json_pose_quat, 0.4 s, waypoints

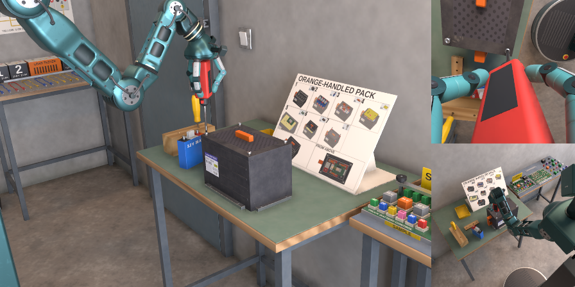R 535 47 300, 1 0 -100, -96 28 -1, 42, tips 0 -27 151, 31 18 152, -22 13 151. Base. Camera -76 -1143 630, 44 83 -35, 87 -49 -7
{"arm": {"position": [0.535, 0.047, 0.300], "rotation": [0.002, -0.601, 0.799, -0.003], "gripper": 0.042, "thumb": [0.000, -0.027, 0.151], "index": [0.031, 0.018, 0.152], "middle": [-0.022, 0.013, 0.151]}, "base": [0.000, 0.000, 0.000]}

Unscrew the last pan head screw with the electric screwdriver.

{"arm": {"position": [0.535, 0.047, 0.290], "rotation": [-0.004, -0.596, 0.803, -0.001], "gripper": 0.028, "thumb": [0.000, 0.002, 0.136], "index": [-0.011, -0.003, 0.128], "middle": [0.016, -0.001, 0.126]}, "base": [0.000, 0.000, 0.001]}
